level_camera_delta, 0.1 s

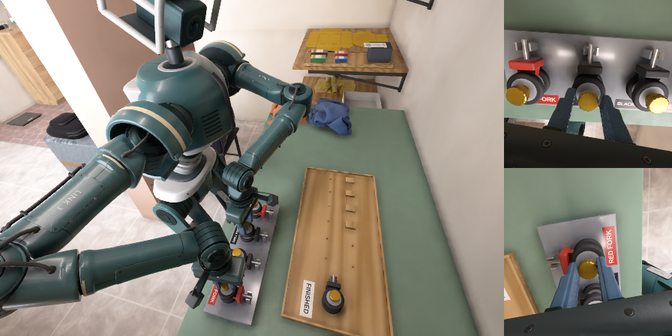R -112 620 239, 0 100 0, -98 0 21, 25. L -64 620 413, 0 100 1, -42 0 -91, 35. Base. Camera 703, -5 68 73, 100 7 0

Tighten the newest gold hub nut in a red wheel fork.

R500500500500557500487 L500500500500444500500 B500500500
